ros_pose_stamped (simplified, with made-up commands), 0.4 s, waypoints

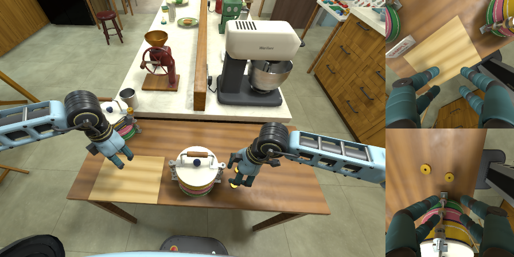R 361 -130 127, -1 21 -98, -100 -2 1, 34, tips 19 -25 131, 19 25 131, -19 25 131, -19 -25 131. L 360 257 200, 0 0 -100, -55 -83 0, 33, tips 19 25 131, 19 -25 131, -19 -25 131, -19 24 131. Base. Head 4 53. Camera 128 5 682, 60 4 -80, 6 -100 0
right_pose: {position: {x: 0.3606, y: -0.1303, z: 0.1270}, orientation: {x: -0.709, y: 0.697, z: 0.076, w: 0.071}}
right_gripper: {position: 0.0343}
right_thumb: {thumb_x: 0.0186, thumb_y: -0.0252, thumb_z: 0.1309}
right_index: {index_x: 0.0186, index_y: 0.0252, index_z: 0.1314}
right_middle: {middle_x: -0.0186, middle_y: 0.0252, middle_z: 0.1310}
right_ring: {ring_x: -0.0186, ring_y: -0.0252, ring_z: 0.1308}
left_pose: {position: {x: 0.3603, y: 0.2569, z: 0.1997}, orientation: {x: -0.957, y: 0.289, z: -0.001, w: 0.000}}
left_gripper: {position: 0.0333}
left_thumb: {thumb_x: 0.0186, thumb_y: 0.0249, thumb_z: 0.1310}
left_index: {index_x: 0.0186, index_y: -0.0246, index_z: 0.1312}
left_middle: {middle_x: -0.0186, middle_y: -0.0247, middle_z: 0.1311}
left_ring: {ring_x: -0.0186, ring_y: 0.0245, ring_z: 0.1310}
base: {forward: 0.0000, left: 0.0000, turn_left: 0.000}
head: {pan: 0.065, tilt: 0.919}

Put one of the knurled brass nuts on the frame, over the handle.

right_pose: {position: {x: 0.3600, y: -0.1303, z: 0.0201}, orientation: {x: -0.709, y: 0.697, z: 0.075, w: 0.072}}
right_gripper: {position: 0.0341}
right_index: {index_x: 0.0186, index_y: 0.0253, index_z: 0.1313}
right_middle: {middle_x: -0.0186, middle_y: 0.0254, middle_z: 0.1310}
right_ring: {ring_x: -0.0186, ring_y: -0.0253, ring_z: 0.1308}
left_pose: {position: {x: 0.3602, y: 0.2569, z: 0.1997}, orientation: {x: -0.957, y: 0.288, z: -0.001, w: 0.000}}
left_gripper: {position: 0.0338}
left_thumb: {thumb_x: 0.0186, thumb_y: 0.0251, thumb_z: 0.1311}
left_index: {index_x: 0.0186, index_y: -0.0250, index_z: 0.1312}
left_middle: {middle_x: -0.0186, middle_y: -0.0255, middle_z: 0.1309}
left_ring: {ring_x: -0.0186, ring_y: 0.0249, ring_z: 0.1311}
head: {pan: 0.064, tilt: 0.918}
